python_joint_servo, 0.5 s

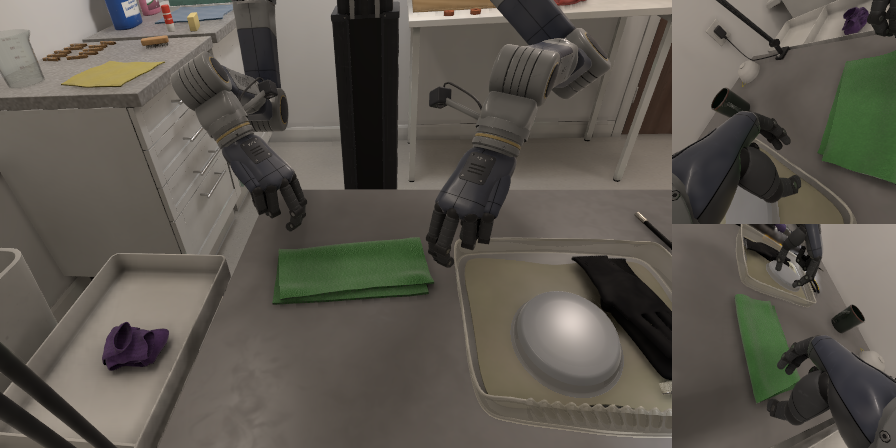R joints -1 22 2 95 30 -93 -48, 490 -111 852, 0 1 -100, 58 82 0, 43, tips 15 18 125, 24 76 126, 6 76 126, -10 40 66, -21 39 59. L joints 44 52 -70 83 53 -65 -7, 572 161 861, 0 1 -100, -83 56 0, 45, tips 15 -17 124, 23 -77 126, 6 -77 125, -10 -40 66, -21 -39 59. Torso joints 570. Base. Camera 1062 78 1267, -79 -14 -60, -11 99 -8
right.servo_j([-0.016, 0.390, 0.035, 1.652, 0.515, -1.631, -0.835])
right.gripper.move(0.043)
right.move_thumb(0.015, 0.018, 0.125)
right.move_index(0.024, 0.076, 0.126)
right.move_middle(0.006, 0.076, 0.126)
right.move_ring(-0.010, 0.040, 0.066)
right.move_little(-0.021, 0.039, 0.059)
left.servo_j([0.769, 0.899, -1.216, 1.452, 0.917, -1.127, -0.128])
left.gripper.move(0.045)
left.move_thumb(0.015, -0.017, 0.124)
left.move_index(0.023, -0.077, 0.126)
left.move_middle(0.006, -0.077, 0.125)
left.move_ring(-0.010, -0.040, 0.066)
left.move_little(-0.021, -0.039, 0.059)
torso.move(0.570)
base.move(0.000, 0.000, 0.000)

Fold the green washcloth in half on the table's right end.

right.move_index(0.023, 0.076, 0.126)
right.move_little(-0.021, 0.038, 0.059)
left.servo_j([0.768, 0.921, -1.198, 1.422, 0.995, -1.134, -0.229])
left.move_index(0.023, -0.076, 0.126)
left.move_middle(0.006, -0.076, 0.125)
left.move_little(-0.021, -0.040, 0.059)
